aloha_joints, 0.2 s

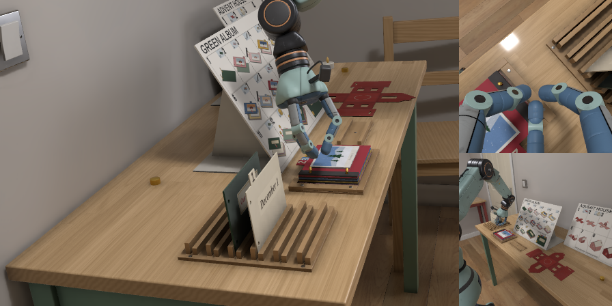R joints -33 40 85 30 55 -6, 384 407 82, -31 38 -87, 92 36 -16, 10, tips 0 -14 145, 11 6 145, -11 6 145. Torso joints 243. Base. Camera 107 1459 503, 36 -86 -35, -93 -35 -11
[-0.572, 0.704, 1.477, 0.522, 0.953, -0.104, 0.07, 0.000, -0.014, 0.145, 0.011, 0.006, 0.145, -0.011, 0.006, 0.145, 0.243, 0.000, 0.000, 0.000]

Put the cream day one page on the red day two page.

[-0.543, 0.656, 1.603, 0.749, 0.801, -0.463, 0.12, 0.000, -0.016, 0.146, 0.014, 0.008, 0.146, -0.014, 0.008, 0.146, 0.243, 0.000, 0.000, 0.000]
